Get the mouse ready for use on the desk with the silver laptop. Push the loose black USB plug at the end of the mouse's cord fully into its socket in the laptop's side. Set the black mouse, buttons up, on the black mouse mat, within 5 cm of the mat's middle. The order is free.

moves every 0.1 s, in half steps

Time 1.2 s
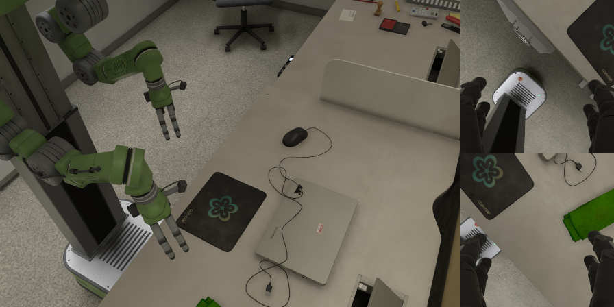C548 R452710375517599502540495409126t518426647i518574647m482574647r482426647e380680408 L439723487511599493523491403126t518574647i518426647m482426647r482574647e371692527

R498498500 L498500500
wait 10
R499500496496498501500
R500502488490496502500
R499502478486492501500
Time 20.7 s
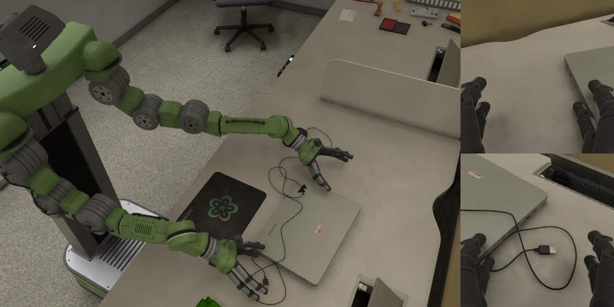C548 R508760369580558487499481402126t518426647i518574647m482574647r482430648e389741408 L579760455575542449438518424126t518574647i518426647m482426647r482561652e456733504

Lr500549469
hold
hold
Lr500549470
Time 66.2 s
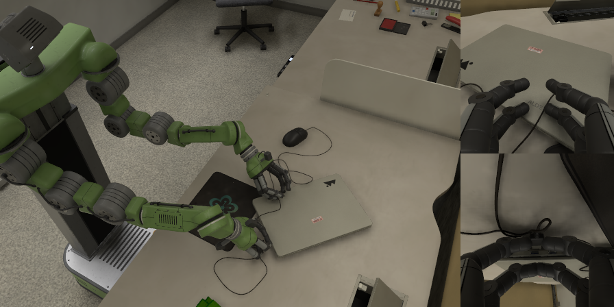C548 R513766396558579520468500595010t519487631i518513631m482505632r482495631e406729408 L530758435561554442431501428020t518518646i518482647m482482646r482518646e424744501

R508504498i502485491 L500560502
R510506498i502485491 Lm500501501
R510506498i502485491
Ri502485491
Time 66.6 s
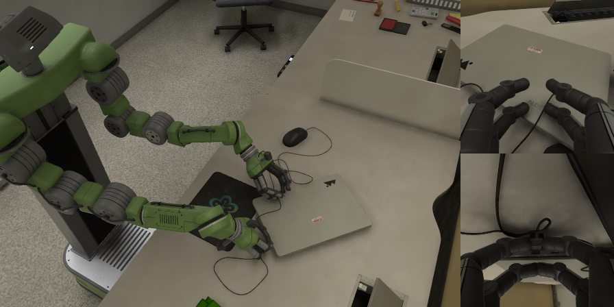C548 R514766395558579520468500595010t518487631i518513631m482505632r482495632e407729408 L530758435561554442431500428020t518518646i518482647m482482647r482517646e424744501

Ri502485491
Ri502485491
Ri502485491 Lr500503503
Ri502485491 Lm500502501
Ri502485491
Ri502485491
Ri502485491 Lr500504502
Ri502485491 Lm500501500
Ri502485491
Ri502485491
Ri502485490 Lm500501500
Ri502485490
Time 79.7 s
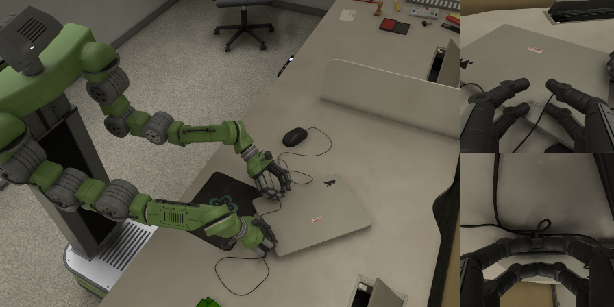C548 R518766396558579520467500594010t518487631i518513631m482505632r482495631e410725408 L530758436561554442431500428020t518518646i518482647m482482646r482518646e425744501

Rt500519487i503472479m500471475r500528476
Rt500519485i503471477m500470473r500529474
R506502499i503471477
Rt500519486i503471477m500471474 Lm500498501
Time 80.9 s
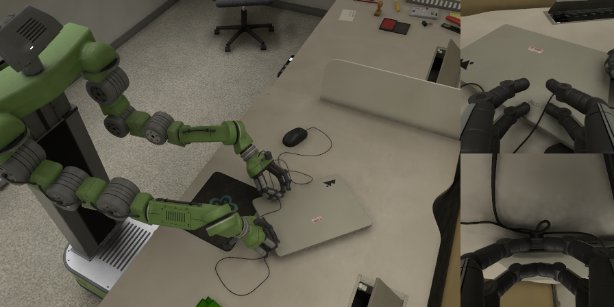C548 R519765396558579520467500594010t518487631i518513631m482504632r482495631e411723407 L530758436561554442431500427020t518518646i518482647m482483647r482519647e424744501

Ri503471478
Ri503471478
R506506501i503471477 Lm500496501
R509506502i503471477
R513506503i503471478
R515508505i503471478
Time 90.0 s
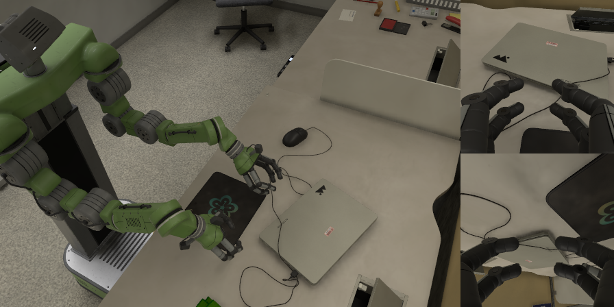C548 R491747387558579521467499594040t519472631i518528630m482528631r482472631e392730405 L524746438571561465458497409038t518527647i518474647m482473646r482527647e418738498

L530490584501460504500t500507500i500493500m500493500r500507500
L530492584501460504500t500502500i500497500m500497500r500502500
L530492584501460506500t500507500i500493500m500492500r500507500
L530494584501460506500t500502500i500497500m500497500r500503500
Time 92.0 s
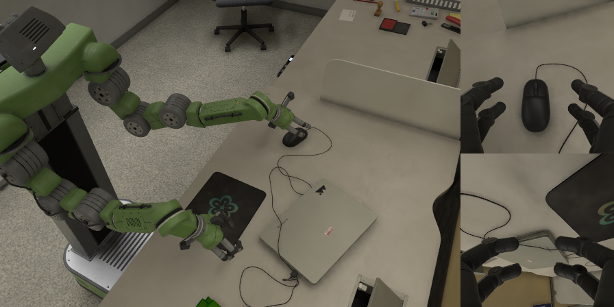C548 R491747387558579521467500594040t519472631i518528630m482528631r482472631e392730405 L549747506557571543560500420087t518551647i518448647m482448647r482552647e442723501

hold
L498498500
L498498500
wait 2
L505520505t500497500i500504500m500504500r500496500
L510542510
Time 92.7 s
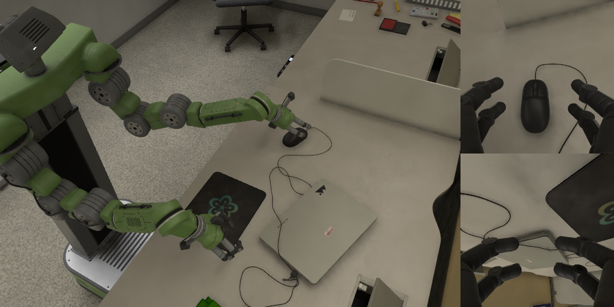C548 R491747387558579521467500594040t519472631i518528630m482528631r482472631e392730405 L550748506557570543560500420086t518551647i518448647m482449647r482551647e442723501

L513554514t500499500i500500499m500501500r500499500
L513550514t500493500i500508500m500509500r500491500
L508540511t500499500i500501500m500501500r500499500
L503530505t500496500i500509500m500509500r500492500
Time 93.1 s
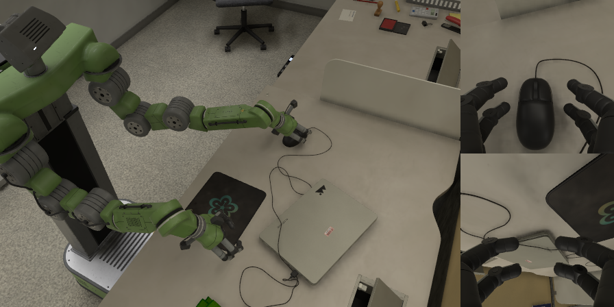C548 R491747387558579521467500594040t519472631i518528630m482528631r482472631e392730405 L553759509556571543560501420075t518546647i518454647m482455647r482545647e444728502

L501524504t500502500i500498500m500497500r500503500
L498520502t500502500
L498510502
L498502500
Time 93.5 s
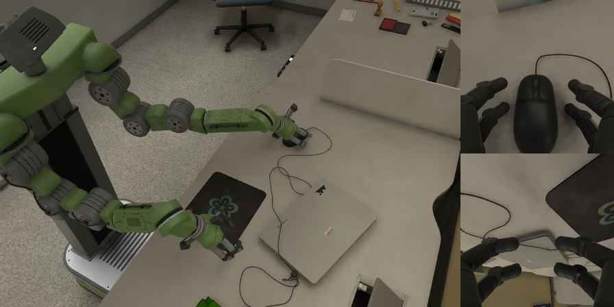C548 R491747387558579521467500594040t519472631i518528630m482528631r482472631e392730405 L553763509557571543560501420078t518548647i518453647m482453647r482547647e443730503

hold
Lt500497500i500502500m500503500r500498500
Lt500491500i500508500m500509500r500492500
Lt500488500i500512500m500512500r500489500
Lt500489500i500512500m500512500r500488500
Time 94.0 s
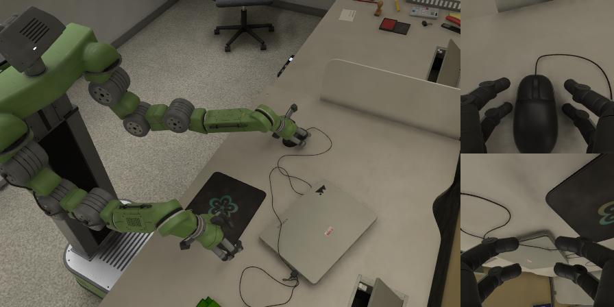C548 R491747387558579521467500594040t519472631i518528630m482528631r482472631e392730405 L553763509557570543560500420065t518540647i518459647m482460647r482541647e443730503

Lt500498500i500502500m500501500r500498500
Lt500493498i500510498m500511498r500490498
Lt500485497i500521495m500522495r500478495
Lt500477494i500532490m500533490r500467490
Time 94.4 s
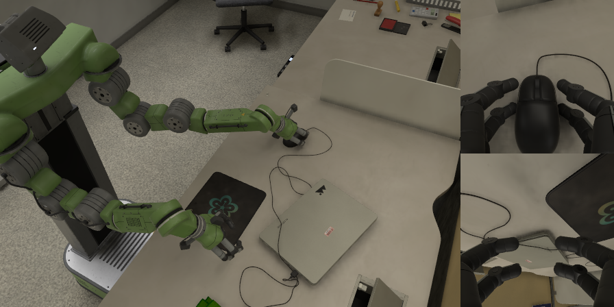C548 R491747387558579521467500594040t519472631i518528630m482528631r482472631e392730405 L553763509557571543560500420041t518529645i518472645m482466646r482535646e443730503

Lt500482494i500526491m500533489r500466489
Lt500510503i500486504m500503500r500496500
Li500477508m500503501r500496501
Lr500495501
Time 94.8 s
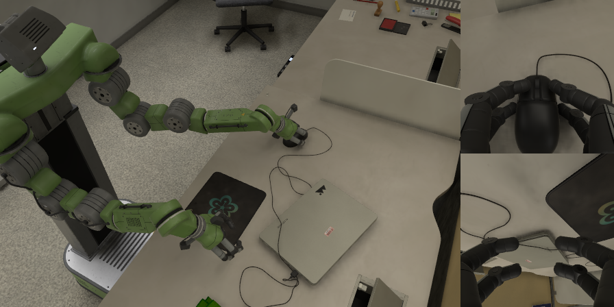C548 R491747387558579521467500594040t519472631i518528630m482528631r482472631e392730405 L553763509557570543560500420032t518526646i518478645m482465647r482535647e443730503

Lm500505500r500493500
Lm500506499r500492499
Lm500507499r500492499
Lm500508499r500491498
Lm500509499
L498496500r500490498
L498476500m500510498r500490498e504496499
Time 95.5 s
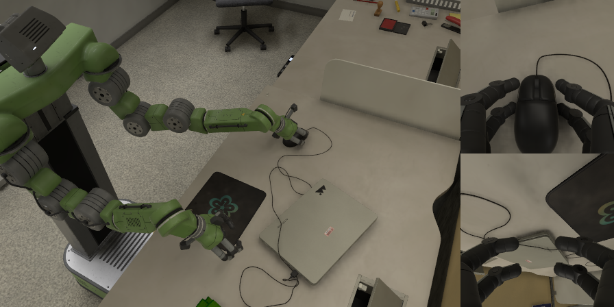C548 R491747387558579521467500594040t519472631i518528630m482528631r482472631e392730405 L553763509557571543560501420045t518531647i518469647m482465647r482534647e444730503

L496454499m500511498r500489498
L487440488500504498500m500512498
L474446475500510500500m500512498r500488498
L453466451500522500500m500513498
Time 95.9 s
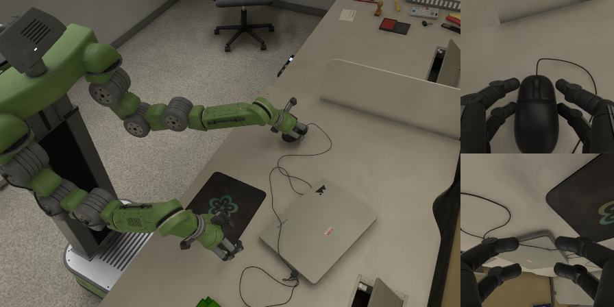C548 R491747387558579521467500594040t519472631i518528630m482528631r482472631e392730405 L551754507558570541557500418045t518531647i518469647m482465647r482534647e442727502

L436484430500530500500m500514497r500487497
L426498421500534500500
L426498419500534500500m500515497r500486497
L426500417500534502500m500515497r500485497
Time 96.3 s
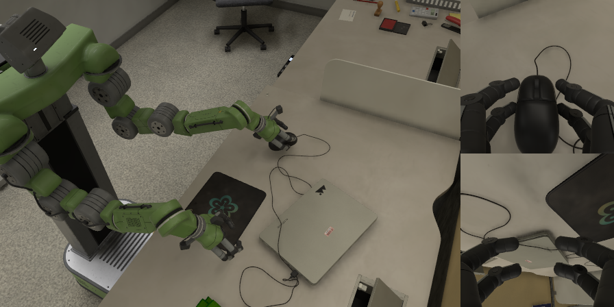C548 R491747387558579521467499594040t519472631i518528630m482528631r482472631e392730405 L538752491566570526537500407045t518531647i518469647m482466647r482534647e428734501

L426498417500534502500m500516497
L426500417498534502500r500484497
L426500419498534500500m500517496
L426502419500534500500m500518496r500483496
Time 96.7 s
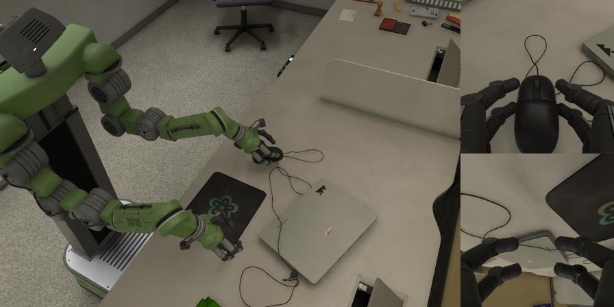C548 R491747387558579521467499594040t519472631i518528630m482528631r482472631e392730405 L523752473571570510513500401045t518531647i518469647m482466647r482534647e416739501

L426504419500536502500
L426506419500536502500m500519496r500482496
L426506419500534500500
L426508419500534500500m500520496r500481496
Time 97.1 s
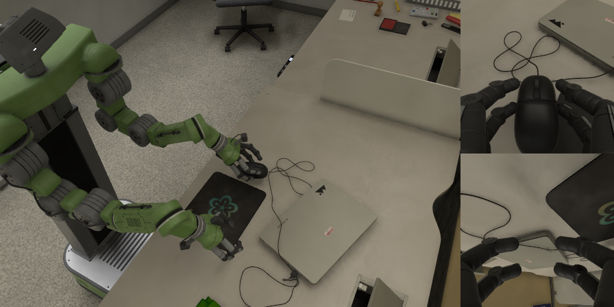C548 R491747387558579521467499594040t519472631i518528630m482528631r482472631e392730405 L508753456571570492489501401045t518531647i518469647m482466647r482534647e408745501

L426506417498534502500m500520495
L428506419498534502500m500521495r500480495
L428506419500536502500r500479495
L428508419500536500500m500522495
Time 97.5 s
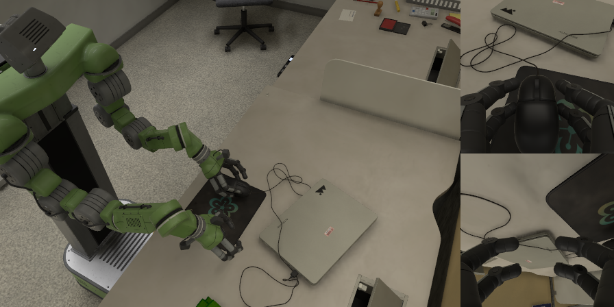C548 R491747387558579521467499594040t519472631i518528630m482528631r482472631e392730405 L493754439566571476465501406045t518531647i518469647m482466647r482534647e403748501

L431506424498532500500r500478495
L456504454498520500500m500523494
L482500483r500477494
L498500498500502502500
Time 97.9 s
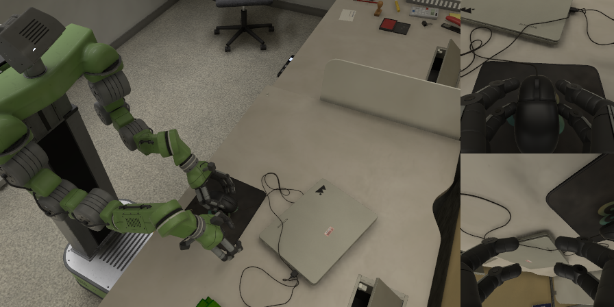C548 R491747386558579521467499594040t519472631i518528630m482528631r482472631e392730405 L483755428562570465451501413045t518531647i518469647m482466647r482534647e400749500

Lm500524494r500476494e520540479
Le518542480
Lm500525493r500475494e515536485
hold
Lm500526493r500474493
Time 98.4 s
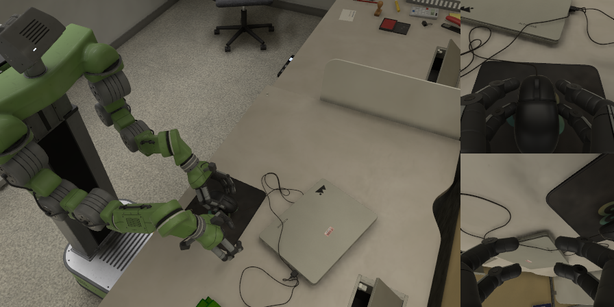C548 R491747387558579521467499594040t519472631i518528630m482528631r482472631e392730405 L483755428561571465451500413045t518531647i518469647m482466647r482534647e401750499

L498500502
L498516502m500527493
L498530502m500527492r500473493
L498532502
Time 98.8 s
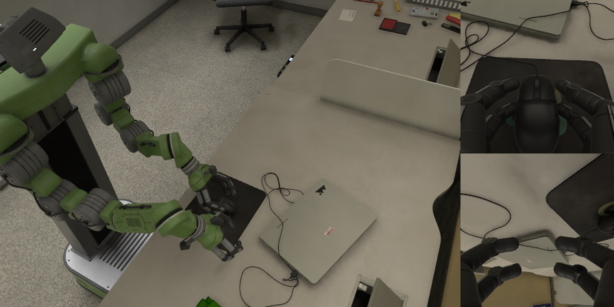C548 R491747387558579521467499594040t519472631i518528630m482528631r482472631e392730405 L483759428561571466451500413045t518531647i518469647m482466647r482534647e400752500

L498520500m500528492r500472492
L498516500
L496514501m500529492r500471492
L498508502m500529491
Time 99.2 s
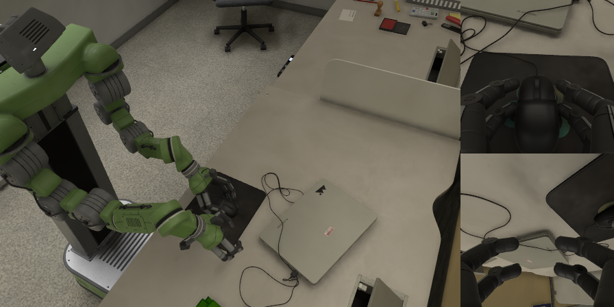C548 R491747387558579521467499594040t519472631i518528630m482528631r482472631e392730405 L483763428562571465451500413045t518531647i518469647m482466647r482534647e399754501

Lr500470491e510532490
Lm500530491e510530490
Re502498500 Le508524490
L498502500500500500500m500531491r500469491
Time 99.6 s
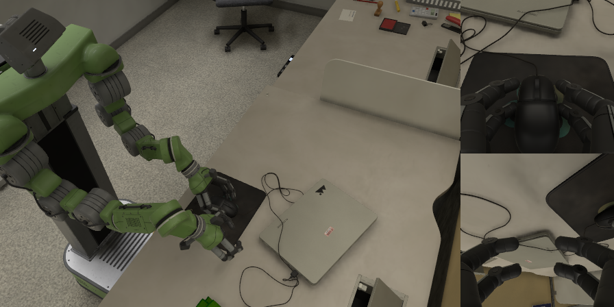C548 R491747387558579521467499594040t519472631i518528630m482528631r482472631e392730405 L483763428562571465451500413045t518531647i518469647m482467647r482534647e400757500

hold
L498498502m500531490r500468490
Lm500532490
Lr500467490
hold
Lt500502500i500497500m500531490r500468490
L500500500t500508500i500492500m500525492r500474492
